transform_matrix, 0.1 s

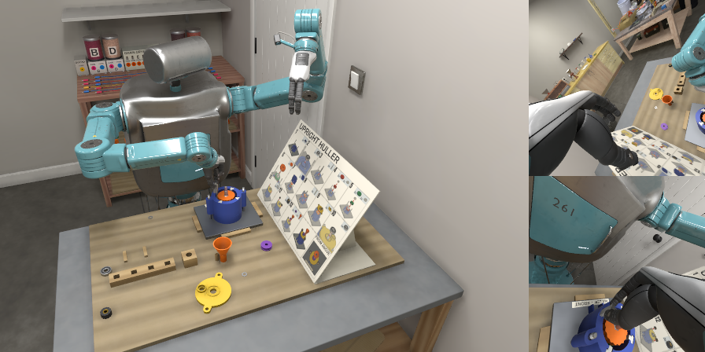R 392 48 148, -1 1 -100, -71 70 2, 3, tips 16 33 124, 16 57 126, 6 45 63. L 520 262 449, 0 1 -100, -86 50 0, 68, tips 15 -5 124, 23 -88 126, 7 -88 125. Base. Camera 1429 -210 881, -77 32 -55, 38 93 1
right matrix: -0.705 -0.709 -0.012 0.392 -0.709 0.705 0.011 0.048 0.001 0.017 -1.000 0.148; gripper: 0.003; thumb: 0.016 0.033 0.124; index: 0.016 0.057 0.126; middle: 0.006 0.045 0.063
left matrix: -0.502 -0.865 -0.002 0.520 -0.865 0.502 0.005 0.262 -0.003 0.004 -1.000 0.449; gripper: 0.068; thumb: 0.015 -0.005 0.124; index: 0.023 -0.088 0.126; middle: 0.007 -0.088 0.125
base: 0.000 0.000 0.000

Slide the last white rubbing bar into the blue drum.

right matrix: -0.705 -0.709 -0.013 0.392 -0.709 0.705 0.011 0.048 0.002 0.017 -1.000 0.142; gripper: 0.000; thumb: 0.017 0.044 0.121; index: 0.018 0.046 0.122
left matrix: -0.502 -0.865 -0.002 0.520 -0.865 0.502 0.005 0.262 -0.004 0.004 -1.000 0.449; middle: 0.007 -0.087 0.125
